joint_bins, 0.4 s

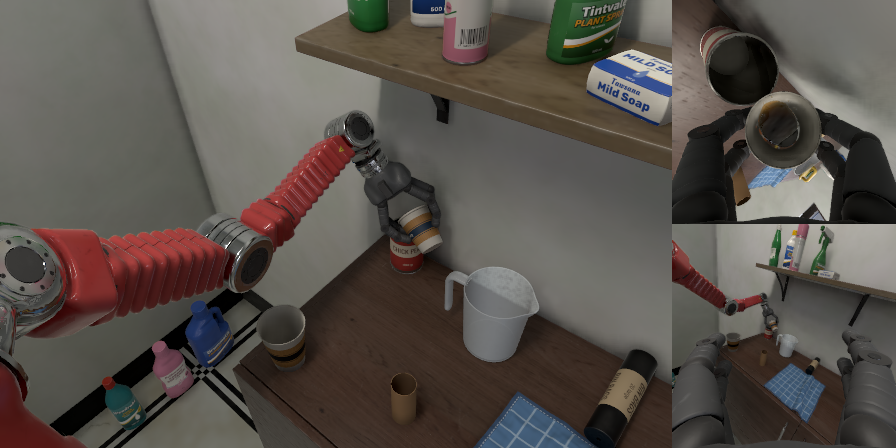R joints 12 17 11 134 98 -83 43, 373 -109 1304, 20 98 -7, 95 -18 26, 126, tips 18 -74 147, 18 74 147, -18 74 147, -18 -74 147. L joints 30 40 39 53 -138 92 -50, 497 679 1016, 53 -27 -81, 84 4 54, 51, tips 18 33 146, 18 -34 147, -18 -32 147, -18 32 147. Torso joints 620. Camera 359 -85 1721, -3 75 -66, 100 -4 -9

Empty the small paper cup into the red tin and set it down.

128 128 128 128 128 128 128 255 128 128 128 128 128 128 128 128 128 128 128 128 133 132 143 107 143 128 132 74 128 128 128 128 128 128 128 128 128 128 128 128 128
